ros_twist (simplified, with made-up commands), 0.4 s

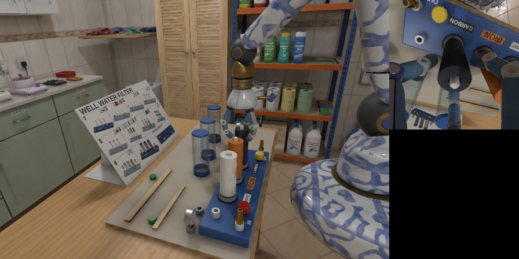R 394 -92 969, -2 1 -100, 16 99 0, 53, tips 0 -34 146, 30 17 146, -30 17 147. Base. Camera 259 619 1308, 35 -84 -41, -93 -37 -4

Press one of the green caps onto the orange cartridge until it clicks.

twist: {linear: {x: 0.043, y: 0.019, z: 0.129}, angular: {x: 0.00, y: -0.01, z: -0.06}}
gripper: {position: 0.043}
thumb: {thumb_x: 0.000, thumb_y: 0.014, thumb_z: 0.000}
index: {index_x: -0.011, index_y: -0.005, index_z: 0.000}
middle: {middle_x: 0.013, middle_y: -0.010, middle_z: 0.000}
cmd_vel: {linear: {x: 0.000, y: 0.000}, angular: {z: 0.000}}
